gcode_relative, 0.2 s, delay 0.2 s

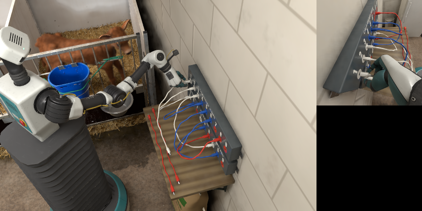R 668 -374 210, 67 -23 -71, -60 -72 -34, 11, tips 14 29 124, 15 66 125, 7 44 68, -10 43 60, -22 40 54. Base. Camera -338 -1050 1350, 50 45 -74, 62 -79 -5

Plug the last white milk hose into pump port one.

G91 G1 X0.0 Y0.0 Z0.0 A0.0 B0.0 C0.0 S7.7
M100 (ring) 0.0 0.6 1.7
M100 (little) 0.7 0.5 1.3
